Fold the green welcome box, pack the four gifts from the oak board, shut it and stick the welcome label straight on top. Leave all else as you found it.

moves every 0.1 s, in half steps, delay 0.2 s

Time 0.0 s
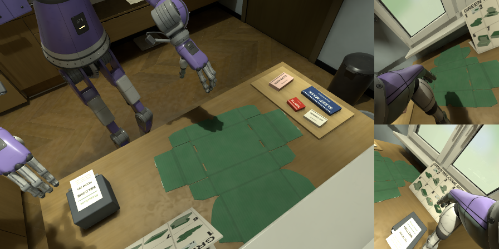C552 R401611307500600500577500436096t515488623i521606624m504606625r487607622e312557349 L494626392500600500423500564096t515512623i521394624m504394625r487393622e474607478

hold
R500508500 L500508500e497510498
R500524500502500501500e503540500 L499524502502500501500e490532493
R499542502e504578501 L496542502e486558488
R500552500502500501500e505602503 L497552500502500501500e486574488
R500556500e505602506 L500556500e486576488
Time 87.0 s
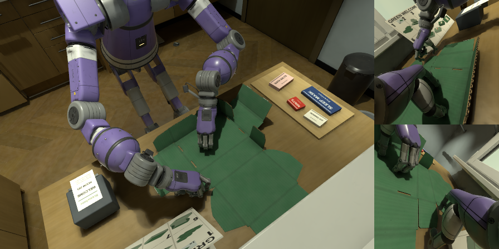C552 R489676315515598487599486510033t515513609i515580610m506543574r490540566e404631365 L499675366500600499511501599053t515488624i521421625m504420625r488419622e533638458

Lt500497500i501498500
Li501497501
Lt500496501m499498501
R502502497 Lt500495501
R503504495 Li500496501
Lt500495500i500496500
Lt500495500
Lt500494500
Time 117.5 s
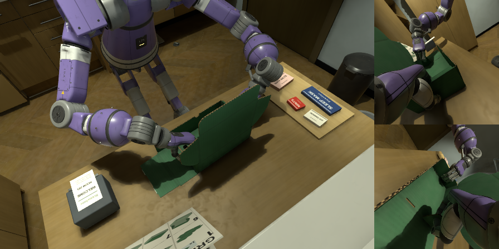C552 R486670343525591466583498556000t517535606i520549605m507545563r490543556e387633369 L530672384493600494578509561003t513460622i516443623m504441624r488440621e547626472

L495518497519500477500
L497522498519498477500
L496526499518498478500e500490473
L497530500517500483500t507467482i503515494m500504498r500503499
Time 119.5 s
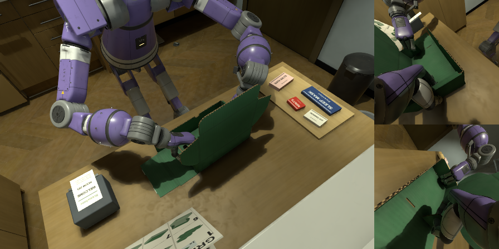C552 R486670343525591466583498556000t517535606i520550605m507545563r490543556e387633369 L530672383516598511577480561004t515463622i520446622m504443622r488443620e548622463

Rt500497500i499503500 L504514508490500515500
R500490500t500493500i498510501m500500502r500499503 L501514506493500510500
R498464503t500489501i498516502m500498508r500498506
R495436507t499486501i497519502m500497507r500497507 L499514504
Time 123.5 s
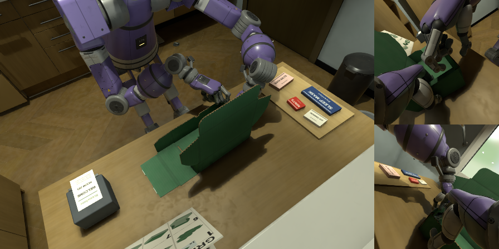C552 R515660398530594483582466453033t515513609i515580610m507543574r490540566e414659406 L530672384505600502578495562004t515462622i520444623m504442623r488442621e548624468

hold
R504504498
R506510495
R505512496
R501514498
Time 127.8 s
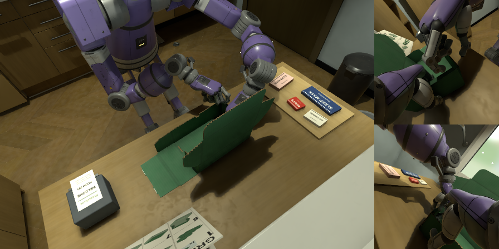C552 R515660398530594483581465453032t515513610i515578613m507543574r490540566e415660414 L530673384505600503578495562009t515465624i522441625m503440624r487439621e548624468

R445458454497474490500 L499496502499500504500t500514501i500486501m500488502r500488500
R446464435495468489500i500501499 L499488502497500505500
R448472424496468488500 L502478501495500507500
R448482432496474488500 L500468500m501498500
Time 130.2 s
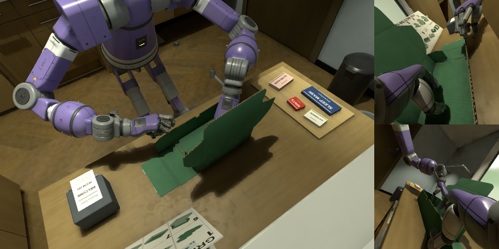C552 R466662368555583513582444513033t515513610i515580610m507543574r490540566e353626385 L515669372500600501535499594041t515481624i521425625m504425625r487425621e544628465

L500518500
L502518501
L500520500
L500526503
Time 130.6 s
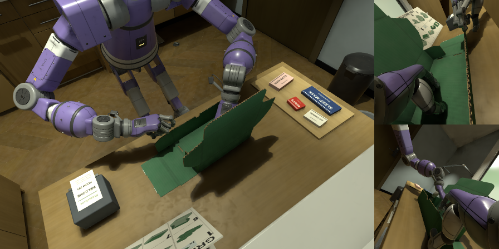C552 R466663368554583512582444513033t515513610i515580610m507543574r490540566e353626385 L515674372500600500534500594041t515481624i521425625m504425625r487425621e543630466

L500528503i499499500
Li499498500
hold
Li499497501
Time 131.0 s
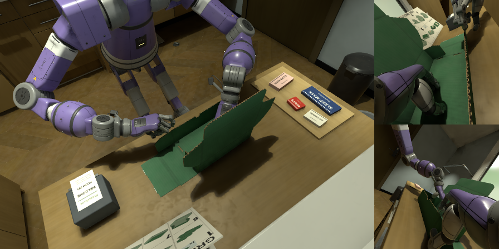C552 R465662369554583512582444513033t515513610i515580610m507543574r490540566e353626385 L515675372500600500534500594041t515482624i521427625m504425625r487425621e543630465

Lm499499501
Lt500498501
Li500496501
R501502496
Lt501497500
R502502497 Li500495500
L502528504
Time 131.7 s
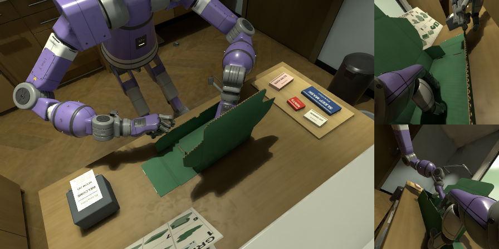C552 R465662368554583512582444513033t515513610i515580610m507543574r490540566e353626385 L515674372500600500534500594041t515482625i521427625m504425625r487425621e543630465

Lt501497500m500499500
R502500490 Li500496501
R506500475
R512502462 Lt501497500
R521502453502494501500
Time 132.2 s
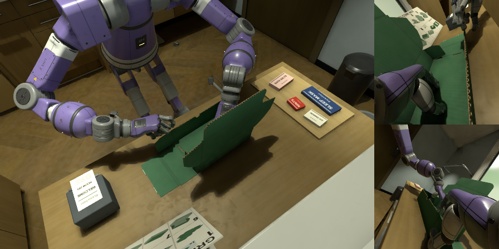C552 R466662366554583512582444514033t515513610i515580610m507543574r490540566e354627384 L515674372500600500534500594042t515482624i521425625m504425625r487425621e543630465

R529502455502488501500
R540502460500484500500
R550502471500482500500
R556500483500480500500
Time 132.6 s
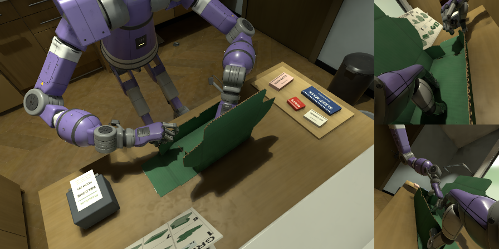C552 R470663359553583516581444518033t516513610i515580610m507543574r490540566e361630381 L515674372500600499534500594042t515482624i521425625m504425625r487425621e543630466

R557500499500482500500 Lt501496500
R554500511500482500500 Li500497501
R544502521499484502500t499500500e546504483
R536502528500484500500e535502488
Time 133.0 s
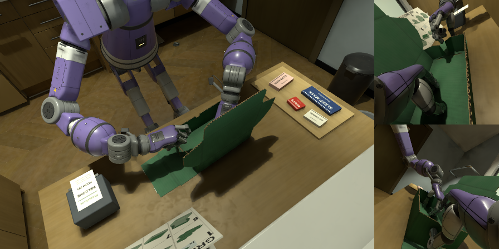C552 R481663357551583523578444529033t516513610i515580610m507543574r490540566e376635375 L515674372500600499534500594042t515482624i521425625m504425625r487425621e543630466

R530502533500486500500
R522502535500488500500t499501499
R515502538500488500500
R508502537500488500500 Lt501495500
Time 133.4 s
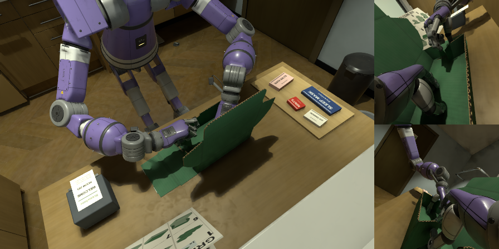C552 R488663364548583529574444538034t515513610i515580610m507543574r490540566e384636373 L515674372500600499534501594042t515482624i521425626m504425625r487425621e543630466

R503500534500488500500 Li499497500
R499500529500490500500t501500500
R498502520502492501500
Rt502500500
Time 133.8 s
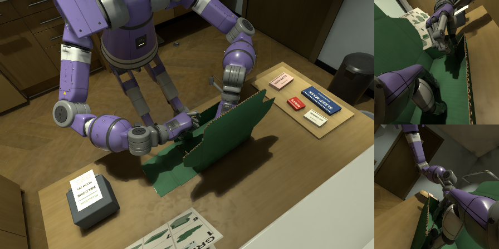C552 R489662372545583532570444545033t514514609i515580610m507543574r490540566e386638373 L515674372500600499534500594042t515482624i521425625m504425625r487425621e543630466

Lm500501500
Rt502500501
Lm501501500
Lt501495500
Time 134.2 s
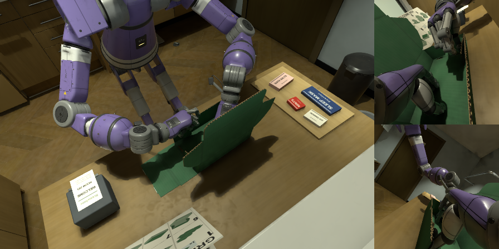C552 R489663374544583534570445546033t515514609i515580610m507543574r490540566e386638373 L515674372500600500534500594042t515482624i521425625m504425625r487425621e543630466

hold
R503500482500506500500
R504498456500514500500
R498496440500520500500 Li500498500
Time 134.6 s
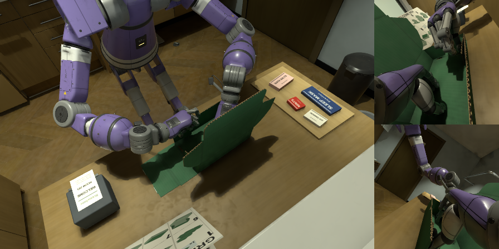C552 R489663374544583534570445545033t516513610i515580610m507543574r490540566e386638373 L515674372500600500534500594042t515481624i521425625m505425625r487425621e543630466

R486492439500520500500 Lm499500500
R477486449500518500500 Li500499501
R472476460500516500500t499500500 Li500499501
R475468470499514502500
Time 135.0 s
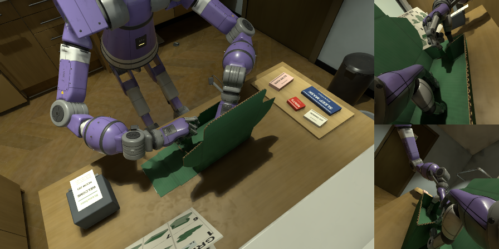C552 R486660361549583527576445535033t516513610i515580610m507543574r490540566e382636373 L515675372500600500534500594042t515481624i521424625m504426625r487425621e543630465

R483464476498510503500e470472487
R485470472493514507500 Lt501494499
R480484466488518514500
R473496459485524518500
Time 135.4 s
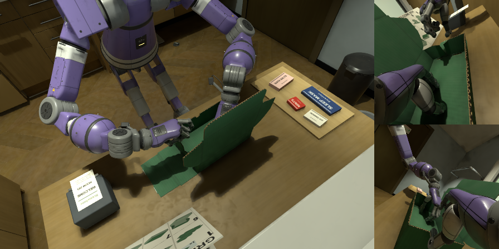C552 R482654356549584522579446530033t515513610i515580610m507543574r490540566e377632371 L515674372500600500534500594042t515482625i521425626m504426625r487425621e543630466

R469504454483526520500
R466512454485526521500
R463520452484524523500
R459532447487520522500
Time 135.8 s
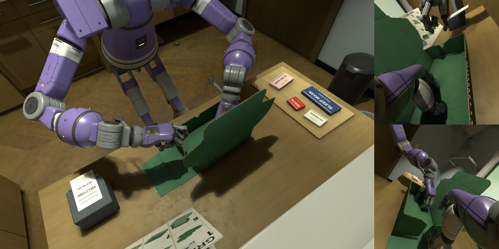C552 R475654346538592502591462518033t515513610i515580610m507543574r490540566e369623369 L515674372500600499534501594042t515482624i521425626m504426625r487425621e543630466

R453546442489514522500 Lt501493500
R447558440491510520500
R445564442492506519500
R451564448493504517500 Li499499500
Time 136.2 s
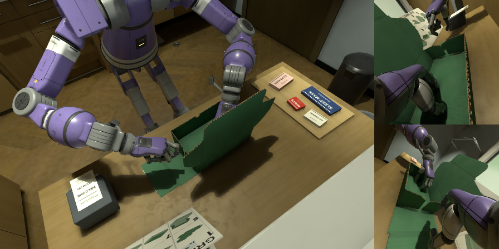C552 R466661336525596491597476511033t515513610i515580610m507543574r490540566e366619368 L515674372500600499534501594042t515482624i521425626m504426625r487425621e543630466

R463558462496502512500
R480542476
R494528488499502502500
R501516496
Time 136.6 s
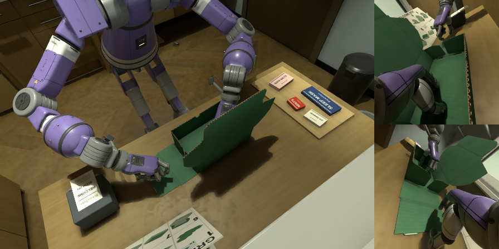C552 R456673327515598487599486509033t515513610i515580610m507543574r490540566e365620369 L515674372500600500534500594041t515481624i521425625m504426625r487425621e543630466

hold
Li500500501
Li500500501m501499500
hold
R501506498 Li500499500
R502512501
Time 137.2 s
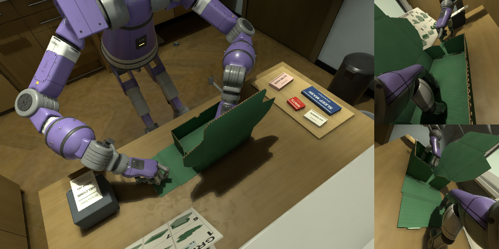C552 R455676326515598487599486508033t515513610i515580610m507543574r490540566e366621370 L515674372500600499534501594042t515482625i521425626m504425625r487425621e543630466

R502514501
R503512500 Li499500500
R504510501
R508506503
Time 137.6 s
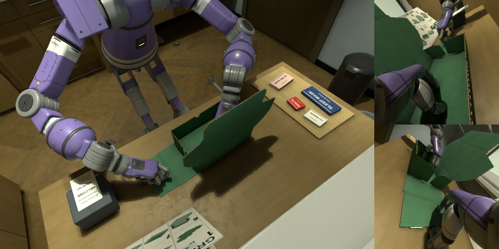C552 R455678327515598487599486508033t515513610i515580610m507543574r490540566e366622370 L515674372500600500534500594042t515481624i521425625m505425625r487425621e543630466

R511504505 Lt501493499
R514504505 Li500501500m499500500
R511504505
R511504505t501500500
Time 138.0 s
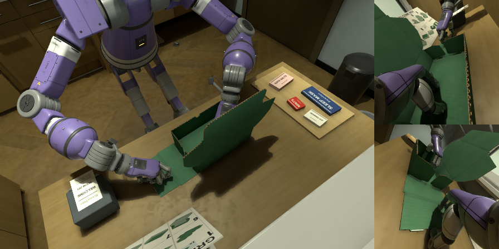C552 R457678328514598487599487508033t515514609i515580610m507543574r490540566e366623370 L515675372500600500534500594042t515481624i521425625m505425625r487425621e543630466

R509502504502500497500
R506494502503500495500t503501500
R504488501507500490500 Lt501492500m500500501
R504482501509500487500t503502499e494494501
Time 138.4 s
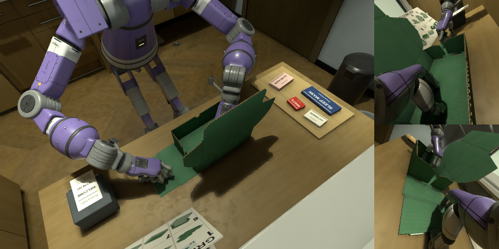C552 R458678328515598487599486508035t513512610i515580610m507543574r490540566e367623370 L515675372500600500534500594042t515482624i521425625m504425625r487425621e543630466

R506478499511500484500t504502499e493494503
R507474500514500480500t504503498
R508472503517500480500t504503498
R509468504517500480500
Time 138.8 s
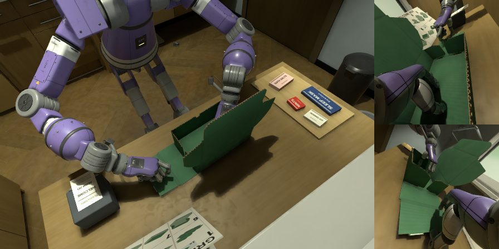C552 R458674328524597493597476508035t514512610i515580610m507543574r490540566e366622370 L515674372500600500534500594042t515482625i521425625m504425625r487425621e543630466

R514468508513500482500
R518472510510502485500t504503499 Lt501491499m501500500
R524480514506502495500 Li500501501
R532488520498500506500
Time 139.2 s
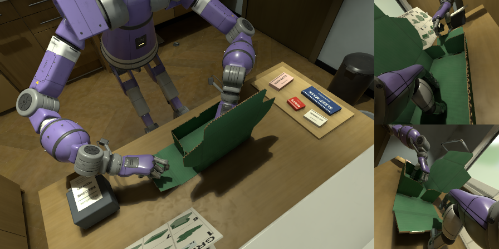C552 R460666329538593502593462505033t515513609i515580610m507543574r490540566e365623372 L515674372500600500534500594042t515482625i521425625m504425625r487425621e543630466

R534496521492496511500
R528506520494492513500t504501501
R521508515495488514500t503500501 Lm499500500
R515504510495486514500t501500501
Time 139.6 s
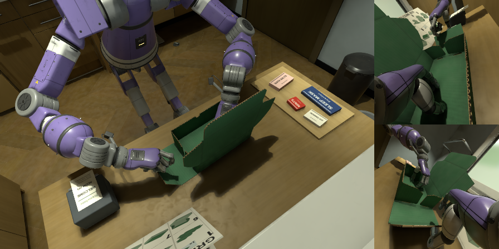C552 R465664333531595500595469508032t518515608i515580610m507543574r490540566e367622370 L515674372500600499534501594041t515481624i521425626m505425625r487425621e543630466

R518496513493482517500t500500501
R523486516494478523500 Lt501493499
R533474523494480525500t499500501 Li500500499
R543462530494486525500t499501500 Lt501494499
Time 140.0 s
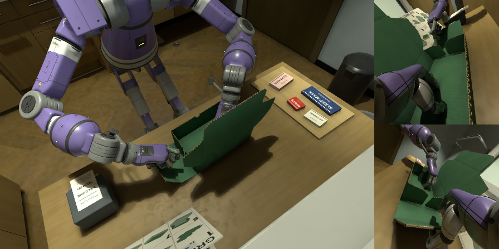C552 R467664336522598499596479520033t518513609i515580610m507543574r490540566e371621367 L515674372500600499534501594040t515480624i521426626m504425625r487425621e543630466

R552456537494492523500t498501500
R562458541495496518500 Lt501495500
R563468542497498515500
R561478538498500510500t499502500 Lt501496500
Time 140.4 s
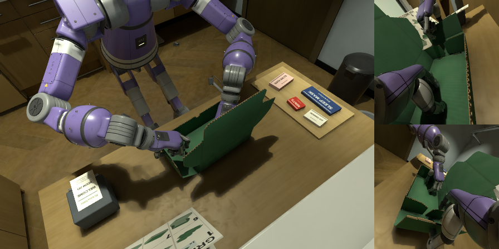C552 R475656342505600496596496529034t516513610i515580610m507543574r490540566e381619361 L515675372500600499534500594040t515479624i521425625m504425625r487425621e543630466

R558488536497500508500e555496487 Li500501501
R552500534498500506500t500502499
R540506523t501503499 Lt501497500
R522508511502502501500
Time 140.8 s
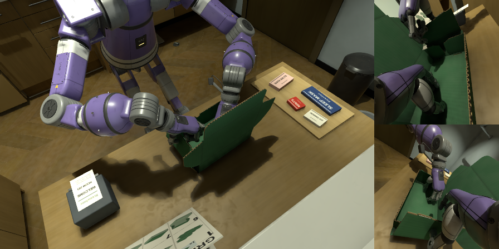C552 R487651351497600493595505530035t515512610i515580610m507543574r490540566e394618357 L515675372500600499534500594039t515479624i521425625m504425625r487425621e543630466

Rt501504499
Rt502504499 Lt500498500
Rr500499501
R488504486
R461496468503502495500t503504498 Lt500499501
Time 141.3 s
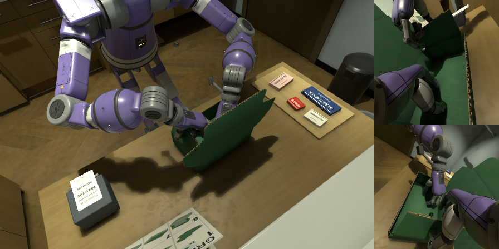C552 R490651353495600492595507530035t515512610i515580610m507543574r490541566e399618357 L515675372500600499534501594040t515480624i521426625m504425625r487425621e543630466

R436490448505506493500 Li499500500
R417488434504512491500t502502499
R424484442504516491500 Li499499500
R444470461505518489500t498499501 Lt500500501
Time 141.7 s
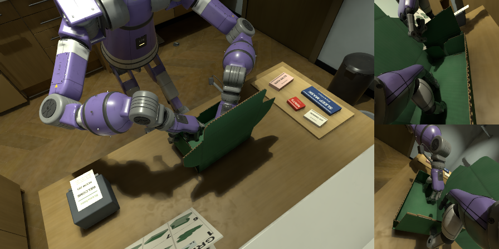C552 R481649346498600494596503527031t518515608i515580610m507543574r490540567e387616358 L515674372500600499534501594039t515480624i521426625m504425625r487425621e543630466

R454462472508518489500t497498501 Lt501500500
R446464469509516487500 Li500499500
R444470468509514487500 Lt501501500
R455480473507508490500
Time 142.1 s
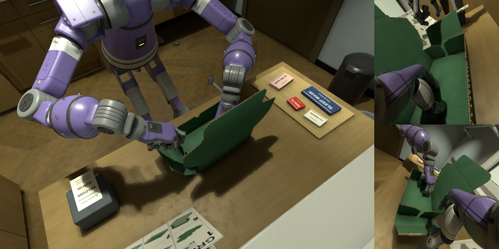C552 R470644339505600497599495516032t517515609i515580610m507543574r490540567e377613359 L515674372500600500534500594039t515479625i521425625m504425625r487425621e543630465

R473490483505504493500 Lt501501501
hold
Lt501502501
Li500499501
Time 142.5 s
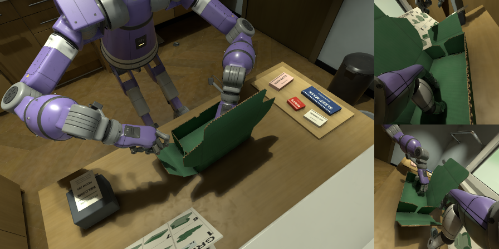C552 R460639334513599501599487509033t515514609i515580610m507543574r490540567e367609363 L515675372500600500534500594040t515480624i521426625m504425625r487425621e543630465

hold
Lt501503501i500498501
hold
Rt500498504i500503505m499500504
Rt503491511i501511512m499503521r500499513 Lt500503500
Rt500483514i503520513m498525542r499508537 Li500497500
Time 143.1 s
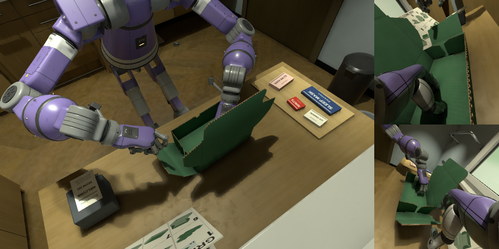C552 R460639334513599502599486509033t515514609i515580611m507543574r490540567e367609363 L515674371500600499534500594040t515480625i521426626m504425625r487425621e543630465

Rt500478510i504518508m498549544r497544553 Lt500504500
Rt498483504i505513502m499558529r498561542
Rt500492500m500535511r499552518
Rt499497499m500520501r499530500 Li500496501
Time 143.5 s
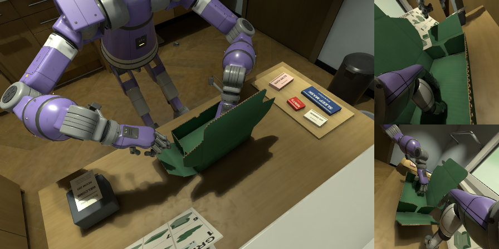C552 R460639334513599502599486509081t516493624i518602624m504576622r489561616e367609363 L515675371500600499534501594040t515481624i521426625m504425625r487425621e543630466

Rm500507499r500513497
R498504496t499504501i500497501m500500499r500501498 Lt500504501
R481516492500504493500t500510501i500492501m500491499r500492500
R462532488501506484500t500515501i500489501m500489500r500488500
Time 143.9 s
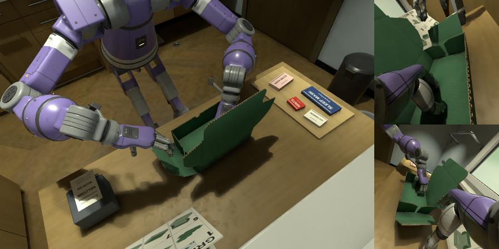C552 R460639334513599502599486509096t515488623i521606624m504605626r487604622e367609363 L515675371500600499534501594040t515481624i521426625m504425625r487425621e543630466

R447548485502508477500t500513500i500487500m500488500r500488500e432484541 Lm501500500
R445554484501508474500t500511500i500489500m500488500r500488500e441484539 Li500495500
R454558485500506476500t500511500i500488500m500488500r500488500e455494537 Lt500505501
R468556490501504478500t500507500i500495500m500495500r500495500e473508528
